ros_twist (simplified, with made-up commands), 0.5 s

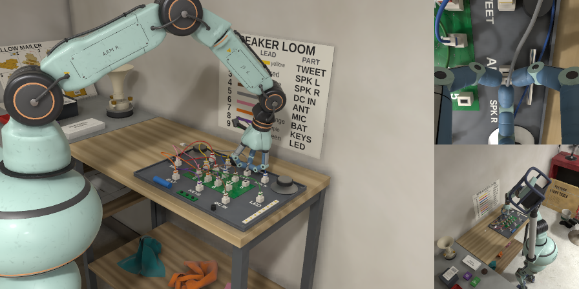R 521 -202 34, -1 26 -97, 87 -48 -14, 9, tips 0 -14 132, 12 7 132, -9 5 131. Base. Camera -412 -900 603, 69 61 -39, 67 -74 2

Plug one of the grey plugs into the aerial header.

twist: {linear: {x: -0.001, y: 0.001, z: -0.004}, angular: {x: 0.00, y: 0.00, z: 0.00}}
gripper: {position: 0.006}
thumb: {thumb_x: 0.000, thumb_y: 0.000, thumb_z: 0.000}
index: {index_x: 0.000, index_y: 0.000, index_z: 0.000}
middle: {middle_x: 0.000, middle_y: 0.000, middle_z: 0.000}
cmd_vel: {linear: {x: 0.000, y: 0.000}, angular: {z: 0.000}}
